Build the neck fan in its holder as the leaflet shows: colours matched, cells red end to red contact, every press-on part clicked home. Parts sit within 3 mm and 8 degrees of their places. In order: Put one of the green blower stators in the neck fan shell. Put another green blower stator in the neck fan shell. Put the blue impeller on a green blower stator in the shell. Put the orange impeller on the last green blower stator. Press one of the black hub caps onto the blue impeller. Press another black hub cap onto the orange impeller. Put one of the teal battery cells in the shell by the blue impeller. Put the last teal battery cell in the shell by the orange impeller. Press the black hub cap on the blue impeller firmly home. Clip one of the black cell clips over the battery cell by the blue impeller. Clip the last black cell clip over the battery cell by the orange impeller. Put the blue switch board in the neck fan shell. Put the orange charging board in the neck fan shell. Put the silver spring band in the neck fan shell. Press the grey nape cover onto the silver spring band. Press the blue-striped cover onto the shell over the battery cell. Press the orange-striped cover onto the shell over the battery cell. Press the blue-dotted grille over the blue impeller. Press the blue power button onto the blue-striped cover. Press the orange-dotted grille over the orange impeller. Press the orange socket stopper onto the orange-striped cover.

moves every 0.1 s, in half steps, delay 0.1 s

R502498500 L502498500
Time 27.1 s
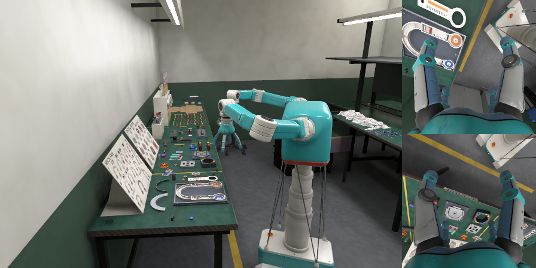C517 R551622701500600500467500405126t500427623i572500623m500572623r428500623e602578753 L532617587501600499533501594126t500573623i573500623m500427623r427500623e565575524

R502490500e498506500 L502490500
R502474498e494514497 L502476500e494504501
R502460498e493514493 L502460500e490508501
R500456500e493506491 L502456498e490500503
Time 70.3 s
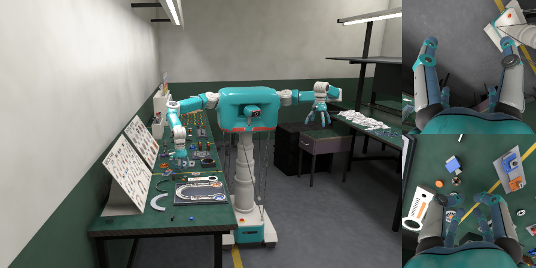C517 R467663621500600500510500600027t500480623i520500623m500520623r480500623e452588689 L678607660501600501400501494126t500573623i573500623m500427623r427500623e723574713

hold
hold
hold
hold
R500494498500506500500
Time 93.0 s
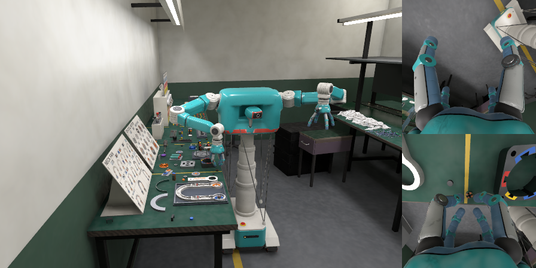C517 R522662634500600500562501578028t500479623i520500623m500520623r480500623e460592670 L678607647501600501400501495126t500573623i573500623m500427623r427500623e723574699

R500516502500500498500
R500526502
R500530502
R500530502
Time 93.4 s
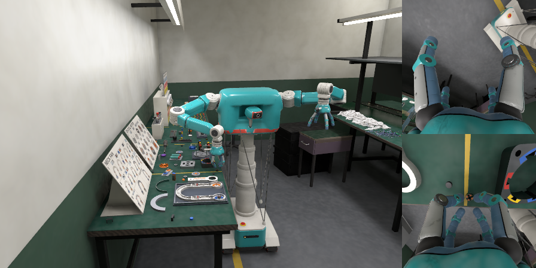C517 R522668635500600500562500579028t500479623i520500623m500520623r480500623e461596671 L678607647501600501400501495126t500573623i573500623m500427623r427500623e723574699

R500526502500498500500
R500518502
R500512502500500500500
hold
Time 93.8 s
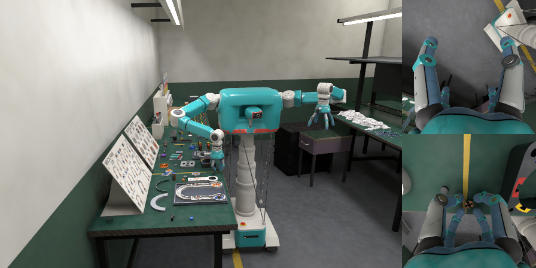C517 R522672635500600500561500579027t500480623i520500623m500520623r480500623e461598671 L678607647501600501400501495126t500573623i573500623m500427623r427500623e723574699

R500504502
hold
hold
R500500502t500505500i495500500m500495500r504500500
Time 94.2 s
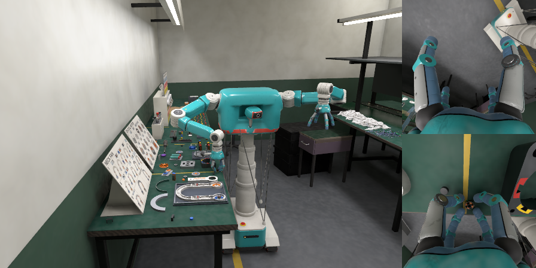C517 R522672635500600500561500579027t500480623i520500623m500520623r480500623e461598671 L678607647501600501400501495126t500573623i573500623m500427623r427500623e723574699

R500496502
R500496502t500505500i495500500m500495500r504500500
Rt500505500i495500500m500495500r504500500
Rt500505500i495500500m500495500r504500500
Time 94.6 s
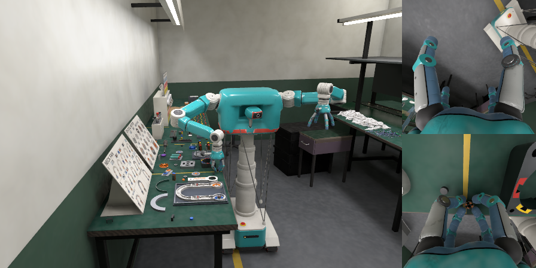C517 R522672635500600500561500579016t500485623i515500623m500515623r484500623e461598671 L678607647501600501400501495126t500573623i573500623m500427623r427500623e723574699

Rt500505500i495500500m500495500r504500500
Rt500500499i499500499m500499499r505500500
Rt500502498i497500498m500496498r502500499
Rt500511494i485500492m500485492r513500493
